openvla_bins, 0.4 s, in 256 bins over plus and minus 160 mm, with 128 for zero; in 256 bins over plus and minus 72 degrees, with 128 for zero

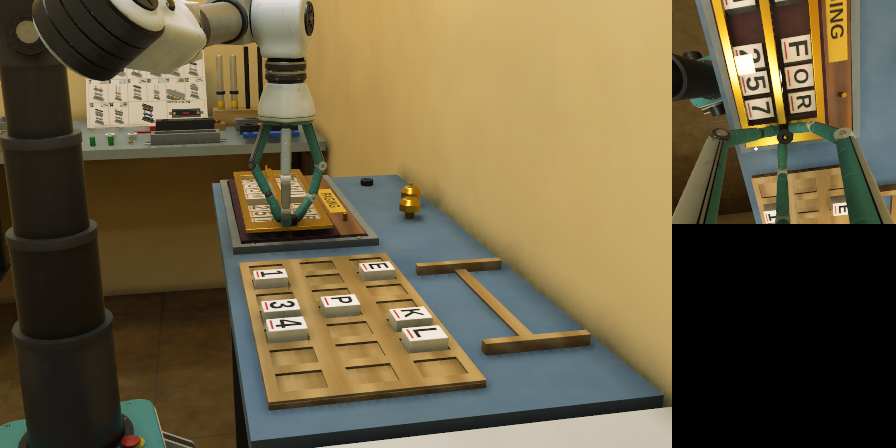R -72 -11 1129, 0 96 29, 89 14 -44, 19, tips 0 -14 198, 15 5 198, -16 6 199. Base. Camera 360, 0 -96 -29

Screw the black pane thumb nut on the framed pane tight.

128 129 128 127 140 131 5 128 128 128 127 129 128 128 128 128 128 128 128
